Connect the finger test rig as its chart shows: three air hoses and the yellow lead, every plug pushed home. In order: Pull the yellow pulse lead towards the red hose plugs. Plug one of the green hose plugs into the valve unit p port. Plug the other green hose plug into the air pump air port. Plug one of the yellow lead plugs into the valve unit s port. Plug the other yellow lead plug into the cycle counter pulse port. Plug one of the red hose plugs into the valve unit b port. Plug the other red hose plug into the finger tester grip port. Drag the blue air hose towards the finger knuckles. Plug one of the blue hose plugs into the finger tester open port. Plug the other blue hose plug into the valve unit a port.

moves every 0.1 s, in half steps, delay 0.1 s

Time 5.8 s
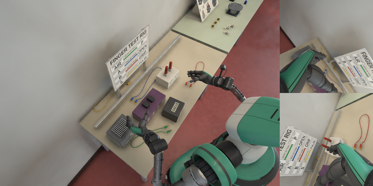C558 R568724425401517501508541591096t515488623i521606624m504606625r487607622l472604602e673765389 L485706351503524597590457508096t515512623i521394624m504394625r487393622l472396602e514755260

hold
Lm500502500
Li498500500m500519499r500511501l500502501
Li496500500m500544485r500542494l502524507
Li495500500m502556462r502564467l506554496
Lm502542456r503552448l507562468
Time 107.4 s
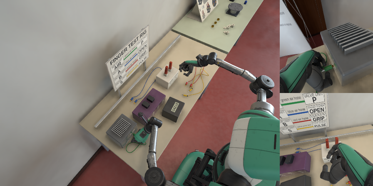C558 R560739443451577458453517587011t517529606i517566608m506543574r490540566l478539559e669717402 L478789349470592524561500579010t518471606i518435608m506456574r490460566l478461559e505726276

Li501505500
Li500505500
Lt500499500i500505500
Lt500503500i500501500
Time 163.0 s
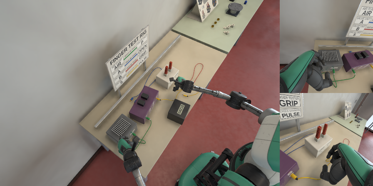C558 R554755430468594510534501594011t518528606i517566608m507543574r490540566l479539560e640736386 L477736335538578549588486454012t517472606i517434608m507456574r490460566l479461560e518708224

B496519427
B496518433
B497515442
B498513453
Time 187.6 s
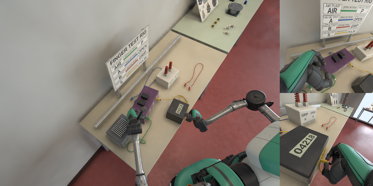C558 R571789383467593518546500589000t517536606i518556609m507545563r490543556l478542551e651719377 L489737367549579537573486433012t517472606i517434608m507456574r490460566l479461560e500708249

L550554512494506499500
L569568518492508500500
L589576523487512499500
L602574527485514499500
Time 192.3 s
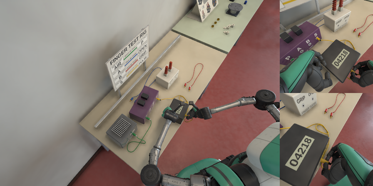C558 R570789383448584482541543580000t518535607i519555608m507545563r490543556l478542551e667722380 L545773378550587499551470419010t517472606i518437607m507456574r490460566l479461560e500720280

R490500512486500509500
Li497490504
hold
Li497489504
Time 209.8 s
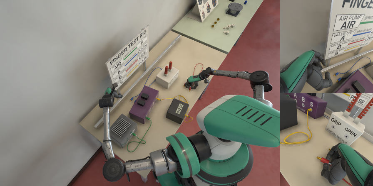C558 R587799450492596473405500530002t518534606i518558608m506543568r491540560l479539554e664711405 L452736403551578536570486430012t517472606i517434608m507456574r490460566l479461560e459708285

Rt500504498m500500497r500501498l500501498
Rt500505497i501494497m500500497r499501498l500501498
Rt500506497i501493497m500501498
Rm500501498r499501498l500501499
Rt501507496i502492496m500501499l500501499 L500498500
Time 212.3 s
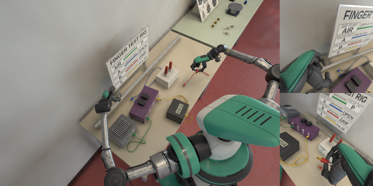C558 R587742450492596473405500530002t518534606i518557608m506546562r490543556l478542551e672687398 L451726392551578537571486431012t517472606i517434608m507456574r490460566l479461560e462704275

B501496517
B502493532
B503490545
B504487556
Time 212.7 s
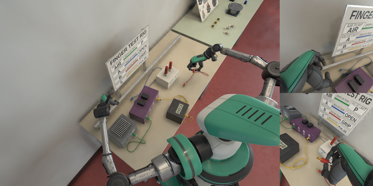C558 R577742451494596473402500522002t518534606i518557608m506545562r490543556l478542551e667687406 L447726382548578541576486437012t517472606i517434608m507456574r490460566l479461560e467704266

B505485566
B506484573
B506483577
B506483577
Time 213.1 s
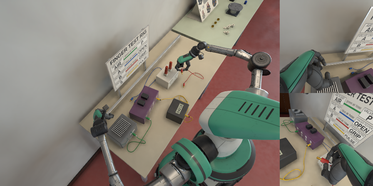C558 R557742451499596472400500504002t518534606i518557608m506545562r490543556l478542551e655687420 L441726360540578548586486451012t517472606i517434608m507456574r490460566l479461560e478704252

B506483575
B505485569
B504486561
B504489550
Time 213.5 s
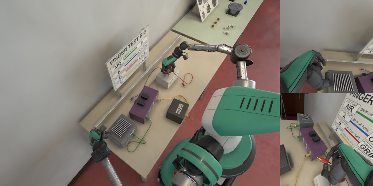C558 R531742446505596473402500482002t518534606i518557608m506546562r490543556l478542551e631687439 L438726331528578556595486472012t517472606i517434608m507456574r490460566l479461560e502704232

B503491538
B501495523
hold
hold
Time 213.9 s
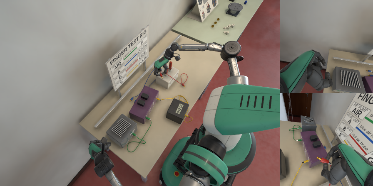C558 R523742443507596473403500474002t518534606i518557608m506546562r490543556l478542551e623687444 L439726321523578558597486479012t517472606i517434608m507456574r490460566l479461560e510704228

hold
hold
hold
R500502500 L500502500
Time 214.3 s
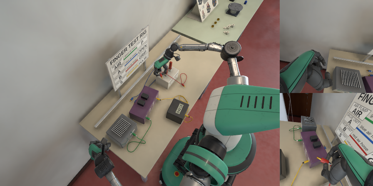C558 R523742443507596473403500474002t518534606i518557608m506546562r490543556l478542551e623687444 L439726321524578558597486479012t517472606i517434608m507456574r490460566l479461560e510704228

R500516500e502538510 L500516500e500508502
R500536500e503576516 L498534500e502516502
R500552502498500498500e504598520 L498548502500500498500e502520502
R498546502e504598518 L499546504e504518501
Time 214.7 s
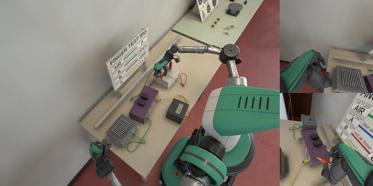C558 R523749442508596473403500474002t518534606i518557608m506546562r490543556l478542551e624700446 L439732321524578558597486479012t517472606i517434608m507456574r490460566l479461560e510707228

R500532502500500500500e503592516 L500532502e506514501
Re502572510 L503510497500500502500e508500500
R503494497 Le508490498
L503492497
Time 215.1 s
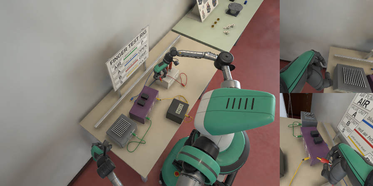C558 R523752443507596473403500474002t518534606i518557608m506546562r490543556l478542551e624714449 L439736321523578558597486479012t517472606i517434608m507456574r490460566l479461560e512707228

hold
R500504500500500500500
hold
B497502496
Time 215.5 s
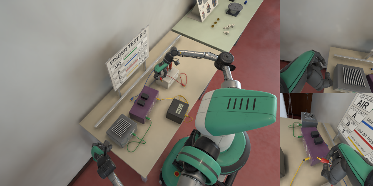C558 R523752443507596473403500474002t518534606i518557608m506546562r490543556l478542551e624714449 L439736321524578558597486479012t517472606i517434608m507456574r490460566l479461560e512707228

B489508485
B480516470
B472523457
B466527447
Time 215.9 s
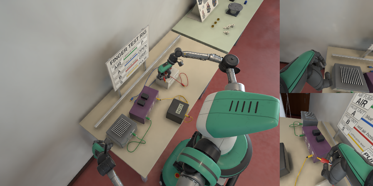C558 R535753440505596472402500482002t518534606i518557608m506546562r490543556l478542551e636714437 L441736325528578556595486472012t517472606i517434608m507456574r490460566l479461560e507707226

B461531441
B460532439
B462531441
R498498498 B466528447
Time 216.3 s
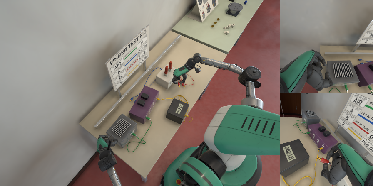C558 R557752430501596472400500497002t518534606i518557608m506546562r490543556l478542551e654714416 L448736330536578551590486458012t517472606i517434608m507456574r490460566l479461560e499707223

B471523456
B479516469
B489508484
hold
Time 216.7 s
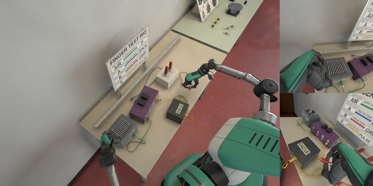C558 R573752419498596473400500508002t518534606i518557608m506546562r490543556l478542551e670714392 L453736333542578547584486448012t517472606i517434608m507456574r490460566l479461560e490707222

hold
hold
hold
hold
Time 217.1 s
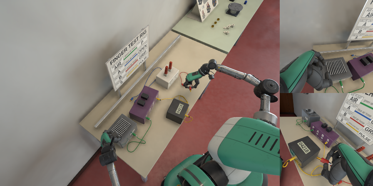C558 R573752420498596472400500508002t518534606i518557608m506546562r490543556l478542551e670714392 L453736334542578547584486448012t517472606i517434608m507456574r490460566l479461560e490707222

hold
hold
R489490496498504509500
R479476490494508520500
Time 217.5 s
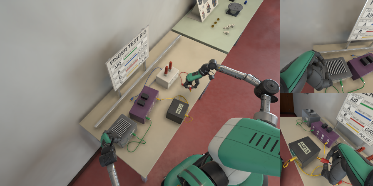C558 R573752420497596472400500508002t518534606i518557608m506546562r490543556l478542551e670714392 L453736334542578547584486448012t517472606i517434608m507456574r490460566l479461560e490707222

R468468483488514531500
R461468480484520538500
R458476478480526539500t501506497m500500501
R460480478476532540500t501508496i501492495
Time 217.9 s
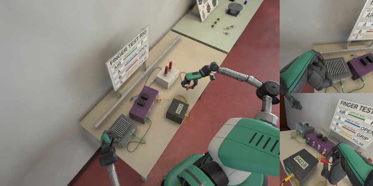C558 R563745416469588465406476524002t518534606i518557608m506546562r490543556l478542551e675717390 L453736334542578547584486448012t517472606i517434608m507456574r490460566l479461560e490707222

R462486478475536536500t502509496i502491495
R462490478474536532500t501510495i502490494e522492487
R467496479479532525500t502512494i503489493e512462491
R474498483482528518500t502513494i503488493e507444492
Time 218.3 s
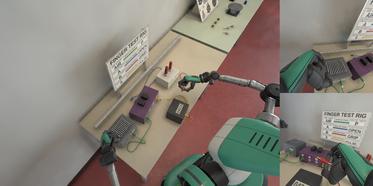C558 R554743411442572462422463551002t518534606i520557608m506546563r490543556l478542551e679715387 L453736334542578547584486448012t517472606i517434608m507456574r490460566l479461560e490707222

R479500488483526514500t502511495i501489494e499446494 Le500494502
R476498485482530512500t502506497i495493496m500500499
R471506482478538511500t503505498i493495497
R465502479475546509500
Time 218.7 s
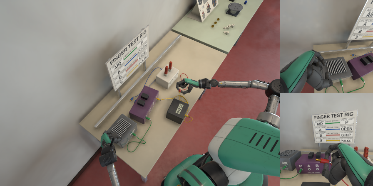C558 R549742409429562466436464568002t517534606i521557608m506546563r490543556l478542551e679706386 L453736334542578547584486448012t517472606i517434608m507456574r490460566l479461560e490707222

R465510481475550506500t502507496i500492496e447426503
R465512481477552499500t502509495e436442508
R465516479478552495500t501510495i502490495m500500501e427454512
R464520477479550490500t501512494i502489494e413462513
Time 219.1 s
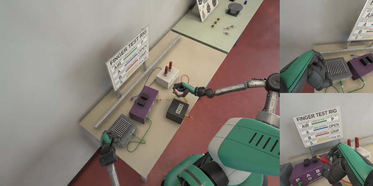C558 R541744405418556487470479593002t519534606i519557608m506546562r490543556l478542551e665690388 L453736334542578547584486448012t517472606i517434608m507456574r490460566l479461560e490706222

R462522478481550486500t501513494i502488493e405474515
R460524478482550483500e395488515
R460528478485550479500e384502513
R461532480489548476500e379516510
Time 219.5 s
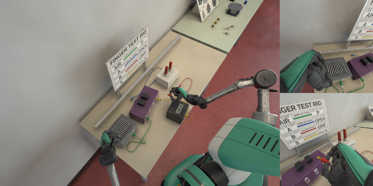C558 R535749403423563505500491600002t518535606i518557608m506545563r490543556l478542551e650686390 L453736334542578547584486448012t517472606i517434608m507456574r490460566l479461560e490706222

R461538480490546472500e377532507
R463550481493546469500e376550503
R464560485495542466500
R471564490497536470500
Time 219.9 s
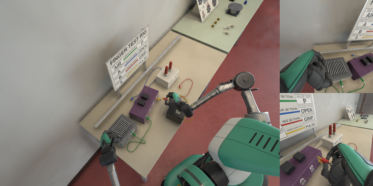C558 R528760400447580526534492594002t518535606i518557608m506546563r490543556l478542551e619695390 L453736334542578547584486448012t517472606i517434608m507456574r490460566l479461560e490706222

R478556495501526477500t501510495i502489494e421552485
R489540496501516485500t502509495i502491495e451550492
R496520499t501505497i501494497m500500499
Rt501505498
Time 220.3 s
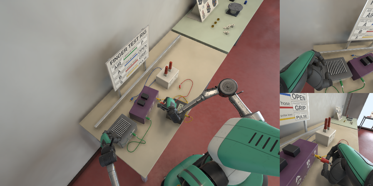C558 R525769400460586532545487589002t519534606i519557608m506546563r490543556l478542551e608703388 L453736334542578547584486448012t517472606i517434608m507456574r490460566l479461560e490706222

hold
hold
hold
hold
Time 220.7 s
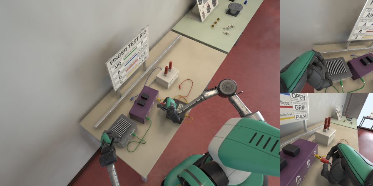C558 R525769400460586532544487589003t519534606i518557608m506545562r490543556l478542551e608703388 L453736334542578547584486448012t517472606i517434608m507456574r490460566l479461560e490706222

hold
hold
hold
hold
R500480500500502498500 L506498519500502502500
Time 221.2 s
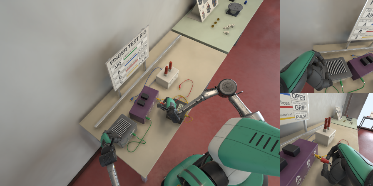C558 R525769400460586532544487589003t519534606i518557608m506545562r490543556l478542551e608703388 L453736334542578547584486448012t517472606i517434608m507456574r490460566l479461560e490706222

R497460503501502494500 L514498544498506502500
R492456508500502482500 L523502575497510505500
R486474511499504469500t500505498i501495498m500500501 L527510596495514507500e445616602
R484518512499504469500 L532516616496516509500
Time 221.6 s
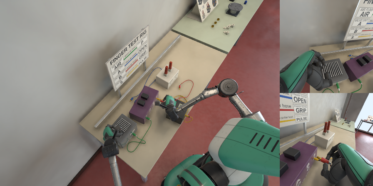C558 R524762401471590533544482588003t519534606i518558608m506545562r490543556l478542551e605700385 L457737347542580543581488443012t517472606i517434608m507456574r490460566l479461560e481722235

R484560510501504475500 L538520627495520513500
R488584509500502484500t500505497i501494497e457542481 L543532630495522515500
R490582508499502488500e464548483 L542538628495522515500
R491576506500500492500t500507497e476560491 L539550622497522515500
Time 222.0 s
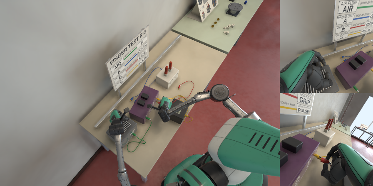C558 R522777403485593533543476587003t518534606i518558608m506545563r490543556l478542551e596708381 L465743373541585533572492431012t517472606i517434608m507456574r490460566l479461560e477737264

R491568504501500494500t501507497i502492496e485570495 L536560617497522515500
R493554504t502508496i502491495e491564498 L531574604499520515500
R495538503t502507497i502492496e496550499 L526582589499518515500
R498520500500500500500t501506497i500493496e498528498 L518582564501516512500
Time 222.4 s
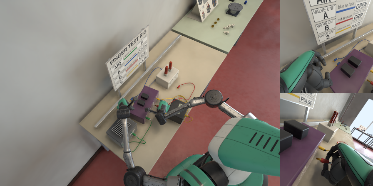C558 R520788404488594533542475587002t518534606i519557608m506545563r490543556l478542551e594721381 L472758395537589525561497421012t517472606i517434608m507456574r490460566l479461560e481741283

Rt500505498i500494497m500500499e500510500 L511576543500512510500
Rt500506498i500493497 L505566521502508508500
R500500498t501507497i502492496 L502552508
Rt501508496i502491495 L498528500500502502500
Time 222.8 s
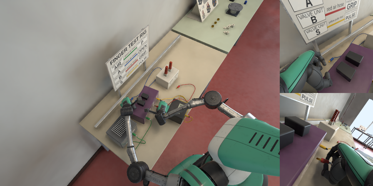C558 R520789404489594533542475587002t517534606i518558609m506545562r490543556l478542551e594722381 L473770401534591522555500417012t517472606i517434608m507456574r490460566l479461560e484745287

Rt501509495i502490494m500500501
Rt502511495i502488494
Ri502488493
hold
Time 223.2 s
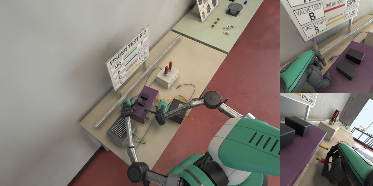C558 R520789404488594533542475587002t517534606i521557608m506545563r490543556l478542551e594722380 L473773401534591522555500416012t517472606i517434608m507456574r490460566l479461560e484746287

hold
hold
hold
hold
R489496505506528509500e476536475
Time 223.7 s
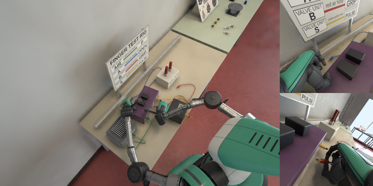C558 R520789404488594533542475587002t517534606i521557608m506546563r490543556l478542551e593722380 L473773401534591522555500416012t517472606i517434608m507456574r490460566l479461560e484746287

R479496509509552514500e451564445
R483500506506542511500e458554450 L500500498
R490502502503518503500e482526475
R491498504e494512489
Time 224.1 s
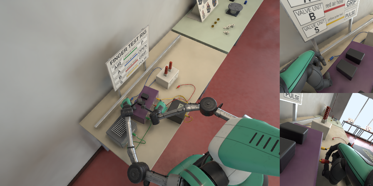C558 R517789405492592538563475574001t515535606i521557608m506546563r490543556l478542551e587731373 L473773400534591522555500416012t517472606i517434608m507456574r490460566l479461560e484746287

R491500506e494510493
Re497504495
hold
hold
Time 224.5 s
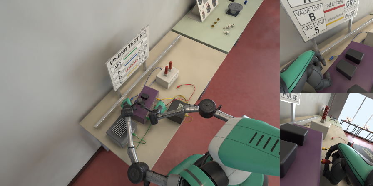C558 R517789405492592539564475572001t514535605i521557608m506546563r490543556l478542551e587733372 L473772400534591522555500416012t517472606i517434608m507456574r490460566l479461560e484746287

hold
hold
R509500496
R522498489t505513494i501486492e524508523
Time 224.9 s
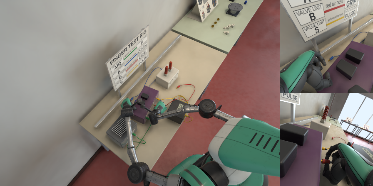C558 R517789405492592539564475572001t514535605i521557608m506546563r490543556l478542551e587733373 L473772400534591522555500416012t517472606i517434608m507456574r490460566l479461560e484746287

R520498489
R507498496500496498500t504514493
R496496501496470493500t503513494
R487492505495446489500t503514493i503485491
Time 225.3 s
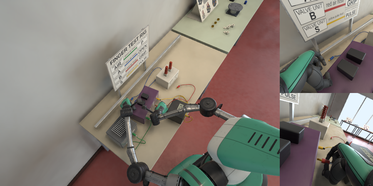C558 R519789404492592538562474574001t516535606i518557608m506546563r490543556l478542551e591733376 L473773400534591522555500417012t517472606i517434608m507456574r490460566l479461560e484746287

R489494506496458491500t503512494i503487492
R494498501497482497500t503514493i503486492
R498500498t503510495i502489494m500500499
Rt502507497i501492496
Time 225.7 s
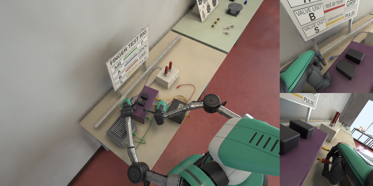C558 R517788404488594533540474588001t516535606i518557608m506546563r490543556l478542551e595731380 L473773401534591522555500416012t517472606i517434608m507456574r490460566l479461560e484746287

hold
hold
R500500502500510502500t502507497
R497500503503524505500e480522476
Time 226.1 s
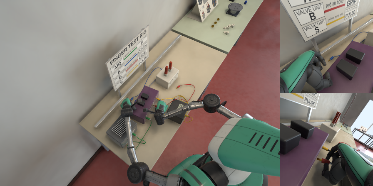C558 R517788404488593533541474587002t516534606i518557609m506545562r490543556l478542551e594732380 L473773400534591522555500416012t517472606i517434608m507456574r490460566l479461560e484746287

R494500501504524507500
R496498501501514504500t502508496i502491495
R497496503
Rt502509496i502490494m500500501
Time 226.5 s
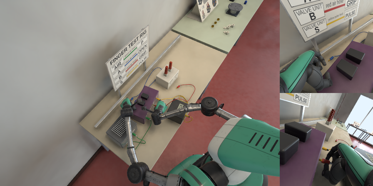C558 R517788405489593536553475581002t516534606i518557609m506545562r490543556l478542551e591734376 L473773400534591522555500416012t517472606i517434608m507456574r490460566l479461560e484746287

Rt503511495i502489493
Rt503512494i502487492
Rt504514493i503486491
Ri502485491
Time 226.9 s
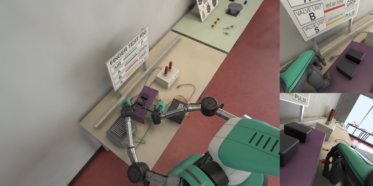C558 R517788405490593536553475581001t515535606i521557608m506545563r490543556l478542551e591734376 L473773400534591522555500416012t517472606i517434608m507456574r490460566l479461560e484746287

R503500497
R513500493
R517498492
Rt504510496i501489494m500500499
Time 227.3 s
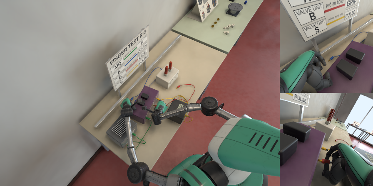C558 R518788404489593536553475581001t515535606i520557609m506546563r490543556l478542551e593735378 L473773400534591522555500416012t517472606i517434608m507456574r490460566l479461560e484746287

R500502502499478494500t504506498i500492496
R496506511495444485500
R496506511493440485500i497492494
R501504506496466493500t502508496
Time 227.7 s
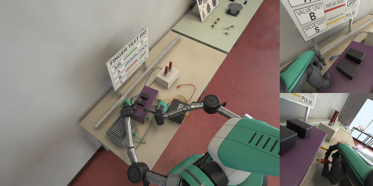C558 R518789405487594531530474592002t517534607i520557609m506545562r490543556l478542551e600733384 L473773400534591522555500416012t517472606i517434608m507456574r490460566l479461560e484746287

Rt501510495i501490494
Rt500508497i500492496
Rt501508497
hold
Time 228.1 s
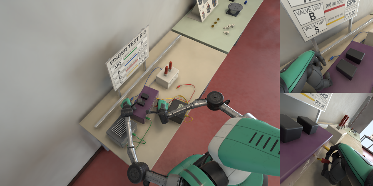C558 R518789405486595529522474594002t517534606i520557609m506545562r490543556l478542551e601733385 L473773400534591522555500416012t517472606i517434608m507456574r490460566l479461560e484746287

hold
R500498500500506502500
R498498500501528506500e471504478
R496500499503550512500
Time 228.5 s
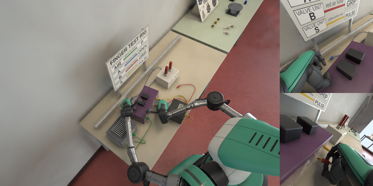C558 R518789405486595530526475593002t517534607i518557609m506545562r490543556l478542551e599733383 L473773400534591522555500416012t517472606i517434608m507456574r490460566l479461560e484746287

R494500499504540509500e461524463
R496502501t502509496i502490495m500500501
Rt502508496i502491495
R500498502500500500500t502508497
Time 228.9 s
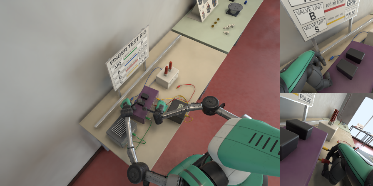C558 R517789406489593534547475585002t516534606i519557609m506545562r490543556l478542551e594736379 L473773400534591522555500416012t517472606i517434608m507456574r490460566l479461560e484746287

hold
hold
hold
hold
